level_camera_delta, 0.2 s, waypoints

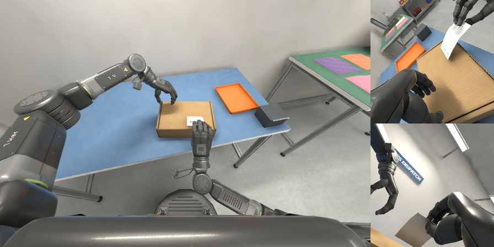R 47 431 311, 1 23 97, -1 -97 23, 0, tips 16 42 122, 21 55 125, 4 55 125, -12 53 121, -27 55 109. L -98 452 474, 0 100 0, -100 0 -7, 42, tips 15 -18 124, 21 -75 125, 4 -75 125, -12 -76 121, -27 -78 110. Base. Head 0 52. Camera 1391, 0 80 60, 100 0 0

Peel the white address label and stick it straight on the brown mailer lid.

R500500500500500500501t500502500i500499500m500499500r500500500l500500500 L500500500500500500499t500501500i500500500m500499501r500500500l500500500 B500500500
